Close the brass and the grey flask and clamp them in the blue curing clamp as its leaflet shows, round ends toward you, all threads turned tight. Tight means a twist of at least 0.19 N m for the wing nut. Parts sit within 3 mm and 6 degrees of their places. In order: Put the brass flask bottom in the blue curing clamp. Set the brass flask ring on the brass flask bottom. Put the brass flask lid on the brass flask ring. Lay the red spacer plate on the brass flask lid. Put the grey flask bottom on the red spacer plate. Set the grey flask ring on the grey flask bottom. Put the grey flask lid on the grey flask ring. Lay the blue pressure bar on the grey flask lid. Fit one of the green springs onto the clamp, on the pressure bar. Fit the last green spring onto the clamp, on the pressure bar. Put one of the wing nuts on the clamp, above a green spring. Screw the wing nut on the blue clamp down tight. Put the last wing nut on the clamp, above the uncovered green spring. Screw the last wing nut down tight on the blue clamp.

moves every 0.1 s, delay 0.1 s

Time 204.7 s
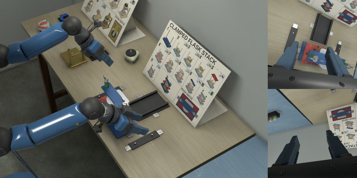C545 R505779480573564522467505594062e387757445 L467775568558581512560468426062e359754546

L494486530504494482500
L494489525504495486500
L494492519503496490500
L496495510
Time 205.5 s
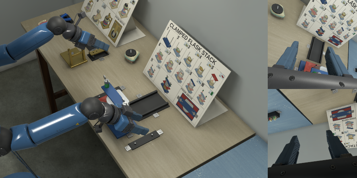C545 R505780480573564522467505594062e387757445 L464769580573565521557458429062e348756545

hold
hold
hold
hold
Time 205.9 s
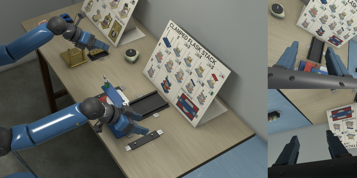C545 R505779480573564522467505594062e387757445 L464769580573565521557458429062e348756545

hold
hold
hold
hold
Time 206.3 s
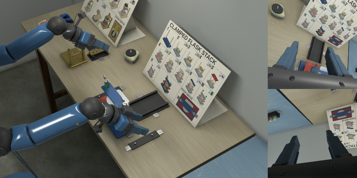C545 R505780480573564522467505594062e387757445 L464769580573565521557458429062e348756545

done
